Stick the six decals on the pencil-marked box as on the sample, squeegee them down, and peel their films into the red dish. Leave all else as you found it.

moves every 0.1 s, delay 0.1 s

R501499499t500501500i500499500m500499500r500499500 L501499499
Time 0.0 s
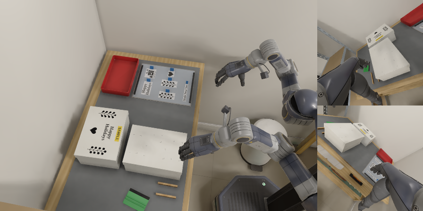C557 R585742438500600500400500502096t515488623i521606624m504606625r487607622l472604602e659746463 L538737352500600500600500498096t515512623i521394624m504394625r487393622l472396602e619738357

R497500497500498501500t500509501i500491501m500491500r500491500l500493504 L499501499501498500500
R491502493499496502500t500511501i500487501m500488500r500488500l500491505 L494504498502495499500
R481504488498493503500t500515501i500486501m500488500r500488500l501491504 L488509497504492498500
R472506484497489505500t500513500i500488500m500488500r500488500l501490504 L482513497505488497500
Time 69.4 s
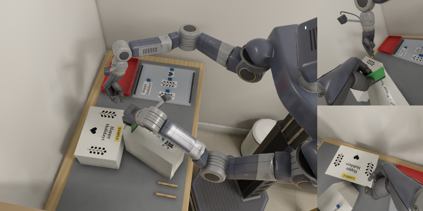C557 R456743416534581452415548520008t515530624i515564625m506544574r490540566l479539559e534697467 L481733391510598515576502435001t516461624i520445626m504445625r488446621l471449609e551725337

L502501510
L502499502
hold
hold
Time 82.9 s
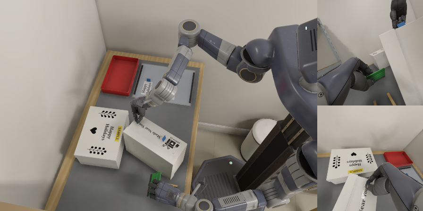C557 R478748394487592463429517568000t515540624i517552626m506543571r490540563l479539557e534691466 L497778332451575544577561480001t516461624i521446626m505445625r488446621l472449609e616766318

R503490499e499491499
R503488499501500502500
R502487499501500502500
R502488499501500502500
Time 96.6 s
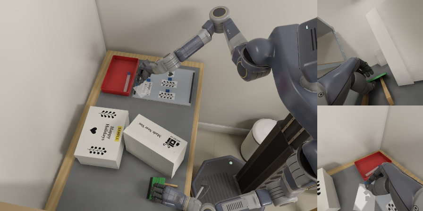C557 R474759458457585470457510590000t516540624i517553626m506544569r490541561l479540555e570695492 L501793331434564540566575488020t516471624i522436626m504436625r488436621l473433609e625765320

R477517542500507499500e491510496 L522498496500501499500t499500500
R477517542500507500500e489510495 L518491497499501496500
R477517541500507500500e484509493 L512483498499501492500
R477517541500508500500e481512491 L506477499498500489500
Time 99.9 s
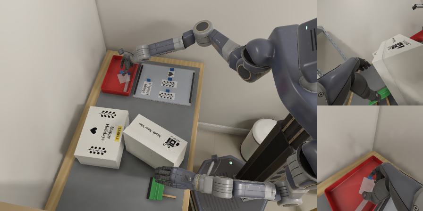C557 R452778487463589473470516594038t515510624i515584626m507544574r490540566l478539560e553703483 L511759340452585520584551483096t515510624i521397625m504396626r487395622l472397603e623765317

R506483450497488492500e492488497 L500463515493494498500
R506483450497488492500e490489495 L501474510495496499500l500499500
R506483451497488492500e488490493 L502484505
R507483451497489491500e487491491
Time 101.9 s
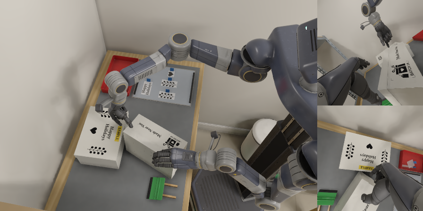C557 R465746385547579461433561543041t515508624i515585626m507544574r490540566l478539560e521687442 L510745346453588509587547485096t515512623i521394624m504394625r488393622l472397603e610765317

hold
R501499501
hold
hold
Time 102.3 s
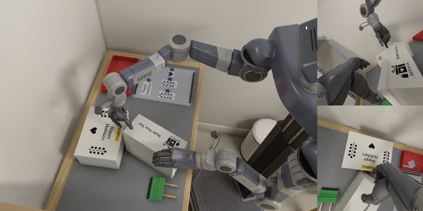C557 R465745385548579461434561543041t515508624i515585626m507544574r490540566l478539560e521688442 L510745346453588509587547485096t515512623i521394624m504394625r488393622l472397603e610766317

hold
hold
R501500500
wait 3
R504504498500499500500 L500504502500499500500
R506509497500498500500 L498509506500498500500
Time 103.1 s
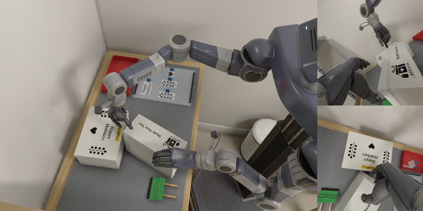C557 R465746384548579462433561542041t515508624i515585626m507544574r490540566l478539560e521688442 L510745346453588508587547485096t515512623i521394624m504394625r488393622l472397603e610766317

R508511495 L496512508
R510509494500499500500 L493510508500499500500
R510505494 L493506507
R508502495 L495501505
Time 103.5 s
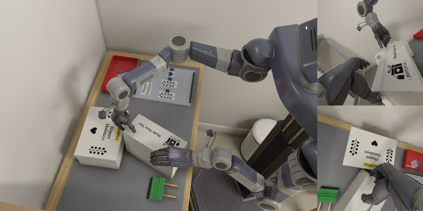C557 R469750382549579462433562541041t515508624i515586626m507544574r490540566l478539560e521690443 L507750350454588507587547487096t514513623i521394624m504394625r488393622l472397603e610765317

L498499502
Ri500498500 Lt502497501
Lt503496502
Lt503495502
R503499500i500497500 L501499501t504495502
R506498503 L504498505t504494502
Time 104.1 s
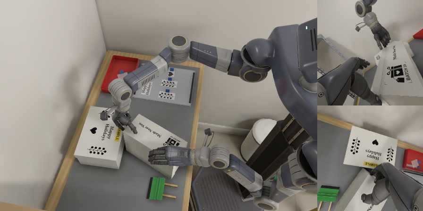C557 R469751382548579462433561542042t515508624i515587625m507544574r490540566l478539560e522690444 L506750350454588507587547486096t513515622i521394624m504394625r488393622l472397603e608765317

R509496509i500496500 L507496510t504494502
R515492518e508494520 L513492519t505493502
R520489525i500495500e512492528 L518489527e493500503
R524490531e517494534 L521490533
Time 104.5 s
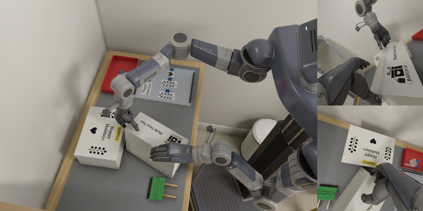C557 R472749386548579462432561542042t516508624i515587625m507544574r490540566l478539560e524689449 L509748354454588507587547486096t513514622i521394624m504394625r488393622l472397603e607766317

R526492535i499495500e520497536 L523492537t506494502
R527497536e522500535 L525496537t506493502
R526501535i500495500e524500533 L524500537t506492502e492500506
R526505534e526501531 L523505536
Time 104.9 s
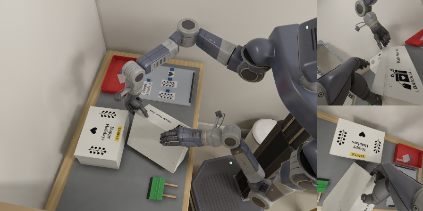C557 R483746403548579462432561542042t515508624i514586625m507544574r490540566l478539560e535687468 L521745371454589507587546486096t515514622i521394624m504394625r488393622l472397603e604765319

R526509533i501494501 L523509536t504493502
R525513533 L522513535t504495501
R525518532 L521517534t504496501
R524522530 L520521532
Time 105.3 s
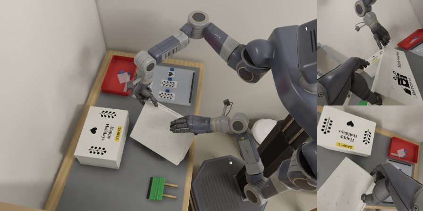C557 R493750418548579462432561542042t515508624i514587625m507544574r490540566l478539560e548690480 L531750386454589507588546486096t516512622i521394624m504394625r488393622l472397603e602765322

R523525527i501493500e526511518 L519524529e500499502
R521528523e524511515 L517526525e502497501
R518529520i501492500e522513512 L515527521
R514525514e516513508 L511524516
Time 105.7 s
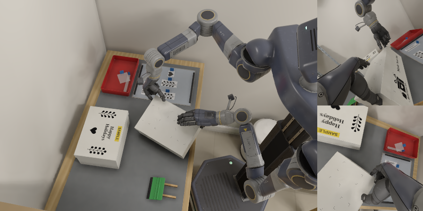C557 R501760429548579462433561542042t515508624i515587625m507544574r490540566l478539560e556693486 L538759397454589507588546486096t516513622i521394624m504394625r488393622l472397603e602765323

R511520509i501491500e511510505 L508519511t503496501
R508514505 L505513507t502496501
R507509502 L503508504
R506505500 L501504502
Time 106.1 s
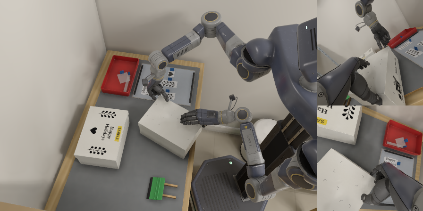C557 R504769435548579462433561542042t515508624i515586625m507544574r490540566l478539560e561697488 L542768403454589507587546486096t516513622i521394624m504394625r488393622l472397603e603765323

R505503499
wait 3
Ri500494501 L500500500t505496501
hold
R502501500 L503500498
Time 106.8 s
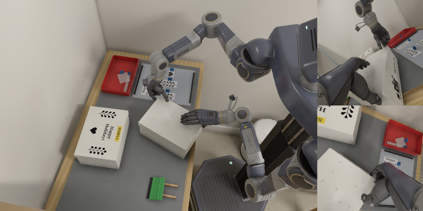C557 R504770435548579462432560542041t515508624i516584625m507544574r490540566l478539560e562698488 L542769403455589507588546486096t514512623i521394624m504394625r488393622l472397603e603765323

R497500504 L508499494
R493494507i499495500 L512493492t505498500
R493481509500501500500i499498500 L512481492t501501500
R498481514501504502500t500507500i500493499 L504480484501500501500t497488502i500507501m500507500r500507500l500506503
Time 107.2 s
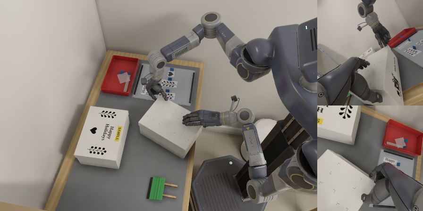C557 R503769437549579462433562541038t515508624i515579626m507544574r490540566l478539560e561698488 L545768402454588508587547486096t519508623i521394624m504394625r488393622l472397603e605765322

R508500525502511503500t500512500i500486499e522495510 L491492469502502501500t496483501i500512501m500512500r500512500l500510505
R514516531503516504500t499512500i500486499 L481504458504503501500t497485501i500513501m500512500r500511500l500510505
R516522530504517505500t500511500i500495500 L478509455505503501500t499490500i500512500m500512500r500511500l500512503
R514521526504517505500t500510500i500496500 L478512454505503502500t499489500i500512500m500512500r500511500l500511502
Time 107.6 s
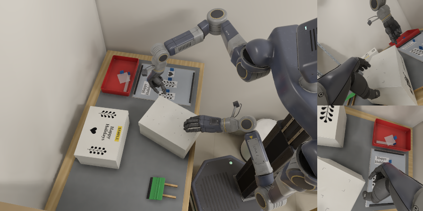C557 R504768447540582458437558552022t515518624i515567625m507544574r490540566l478539560e569696491 L542764390454588512587548486074t516494625i521406625m504405625r488404622l473406608e615766314

R512516520505517504500t500507500i500499500 L478513454505503502500t500488500i500511500m500512500r500511500l500512501
R509512515506517503500t500502499i501493499m500500499r500500499 L477513455505503502500t500490500i500511500m500512500r500511500l500511500
R507509511506517503500t500501500i500498500m499500500r499500500 L477513455504503502500t500491500i500512500m500512500r500512500l500511500
R506507508506517503500t500503499i500497499e505499501 L477513455504503502500t500491500i500512500m500512500r500512500l500510500
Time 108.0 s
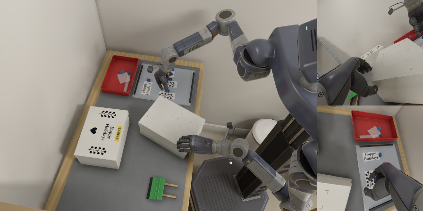C557 R509777457521587456452548573011t515527624i516562625m507544574r490540566l478539560e580699494 L530770368453586521585551485045t515481625i521421626m504421625r488419622l473423610e637762307

R506506507506516502500t501511498i501493498m500500498r500501498l501500498 L478512456505503501500t500491500i500512500m500512500r500512500l500504500
R505505507506516502500t500501500i500501500m500500501r500501500l501500500 L479512457505503501500t500498499i500503500m500502500l500503500
R506506506506516502500t500504499i500496499m500500499r500500499l501500499 L479512458504502502500t500499500i500503500m500502500r500502500e493500488
R506506506506516502500t499496501i499505501m500500501r500500501l500500501 L479511458504502502500t500498499i500503499m500501499r500504500l500504500
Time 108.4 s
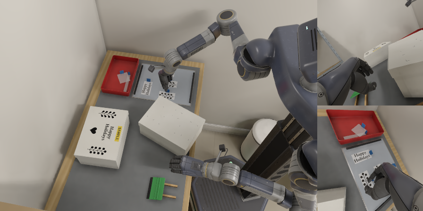C557 R510779460509591460468541586002t516533623i516558624m506544573r490541565l479539559e581699494 L521775352453583528584553484025t515473625i521433626m504432626r488431622l473430610e638761305

R506506507506516502500t500504499i500497499m500500499l500500499 L479511458504502501500t501490498i500507499m500505499
R506506507506516502500t501509498i501493498m500500497r500500497l500500498 L480510460504502501500t500497500i500502500m500504500
R506506507506517502500t501511497i502490497r500500497e496504499 L485506470504502502500t500496499i500502500m500501500
R506506507506517503500t499496502i499506502m500500502r500500501l500500501 L491503480t500491498i500505499m500502500
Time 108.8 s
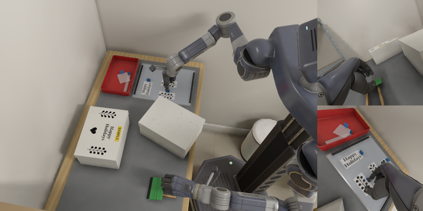C557 R512783464496595469493531595000t516537622i517555623m506544572r490540564l479539558e580703493 L510781333453580536582555485017t516468624i521437625m504435625r488435622l473433610e632762301

R506506507506517503500m500500502r500500502 L497501490t500502500i500499500m500501500
R506506507506517502500m500500502 L500500497
R506506507506516502500m500500501r500500501
R505506505505514502500
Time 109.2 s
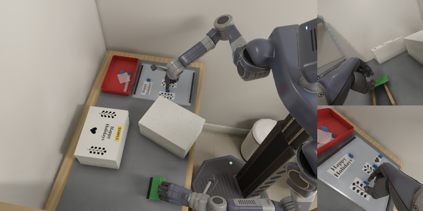C557 R514786468486597480517523596006t515531625i515562625m506544573r490540565l478539559e578707492 L509781330452580537581556485017t515469624i521437625m504436625r488435622l473433610e631762302

R504504503504511501500e493505497
R503502502503507501500 Lt500501501
hold
R501500500500501500500
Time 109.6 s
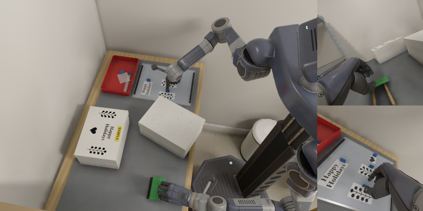C557 R515788470481597487529518594007t515531625i515563625m506544574r490540566l478539559e577708491 L508781330452580537581556485020t515470624i521436625m504436625r488435622l473433610e631762302

hold
R501499499
hold
Rt501501500i500499500
R502503498
R502509496t500501500
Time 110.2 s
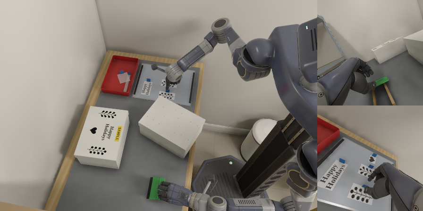C557 R515788470481597487530518594007t515531625i515563625m506544574r490540566l478539559e577709491 L509781330452580537581556485020t515471625i521436625m504436625r488435622l473433610e631762302

R502513496
R501513496
R501509497501500500500
hold
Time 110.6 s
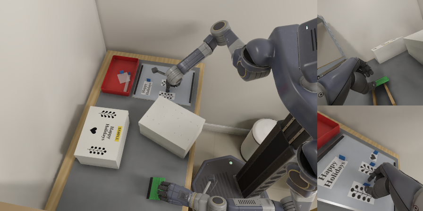C557 R515794469481597487530518594006t515532625i516562625m506544574r490540566l478539559e576713490 L509781330452580537581556485020t515471625i521436625m504436625r488435622l473433610e631762302

hold
Rt500502500i500499500
Rt500506500i500495500
hold
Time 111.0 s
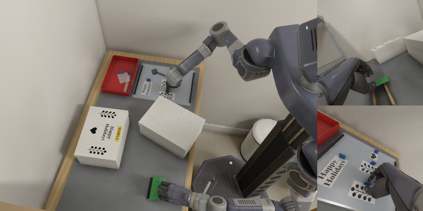C557 R515794469482598488530517594003t515534625i516561626m506544574r490540566l478539559e576713490 L509781330452580537581556485020t515471625i521436625m504436625r488435622l473433610e631762302

Rt500506500i500495500
Rt500506500i501495500
Rt500506500i501495500
Rt500502500i501494500
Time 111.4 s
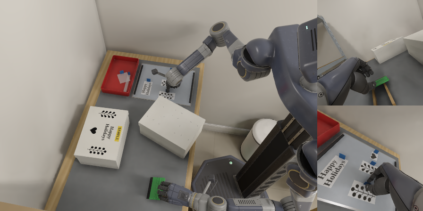C557 R515794468482598488530517594000t515540625i516554626m506544574r490540566l478539559e575713490 L509781330452580537581556485020t515471625i521436625m504436625r488435622l473433610e631762302

Rt501506498i501496499m500500499
Rt501509496i501494497m500500497r500500497l500500497
Ri501496497l501500497
Rt501512497i501494498m500500497r500500497
